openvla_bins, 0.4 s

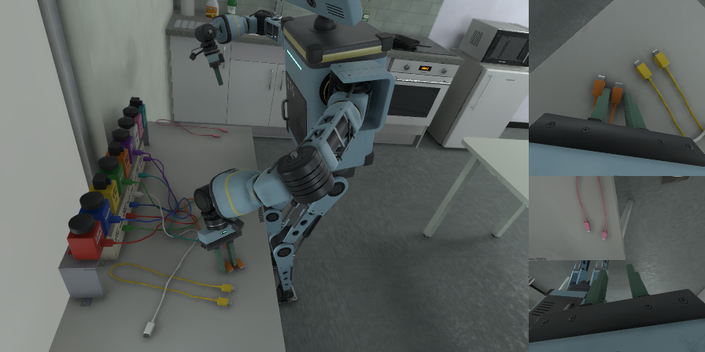R -199 -426 1461, 25 87 43, -17 -39 90, 34. L -105 253 930, 19 95 24, -79 29 -54, 26. Base. Camera 798, 13 -78 -62

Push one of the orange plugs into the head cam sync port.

128 128 128 128 128 128 79 128 128 128 128 128 128 0 128 128 128
